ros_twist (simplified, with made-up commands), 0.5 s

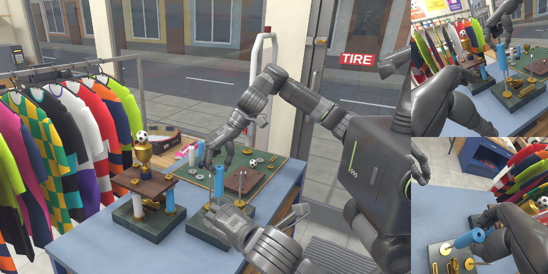R 499 -33 1182, 0 3 -100, 97 26 0, 21, tips 14 28 124, 24 65 125, 6 63 124, -10 43 56, -22 42 51. L 475 175 1138, -10 -56 -82, -64 67 -38, 96, tips 15 12 123, 21 -106 124, 4 -106 125, -13 -107 122, -28 -104 102. Base. Camera 563 691 1606, -3 -91 -40, -100 3 0

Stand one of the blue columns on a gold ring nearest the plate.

right_twist: {linear: {x: 0.000, y: -0.001, z: -0.074}, angular: {x: 0.00, y: 0.00, z: 0.00}}
right_gripper: {position: 0.005}
right_thumb: {thumb_x: 0.000, thumb_y: 0.000, thumb_z: 0.000}
right_index: {index_x: 0.000, index_y: 0.000, index_z: 0.000}
right_middle: {middle_x: 0.000, middle_y: 0.000, middle_z: 0.000}
right_ring: {ring_x: 0.000, ring_y: 0.000, ring_z: 0.000}
right_little: {little_x: 0.000, little_y: 0.000, little_z: 0.000}
left_twist: {linear: {x: 0.000, y: 0.000, z: 0.000}, angular: {x: 0.00, y: 0.00, z: 0.00}}
left_gripper: {position: 0.096}
left_thumb: {thumb_x: 0.000, thumb_y: 0.000, thumb_z: 0.000}
left_index: {index_x: 0.000, index_y: 0.000, index_z: 0.000}
left_middle: {middle_x: 0.000, middle_y: 0.000, middle_z: 0.000}
left_ring: {ring_x: 0.000, ring_y: 0.000, ring_z: 0.000}
left_little: {little_x: 0.000, little_y: 0.000, little_z: 0.000}
cmd_vel: {linear: {x: 0.000, y: 0.000}, angular: {z: 0.000}}
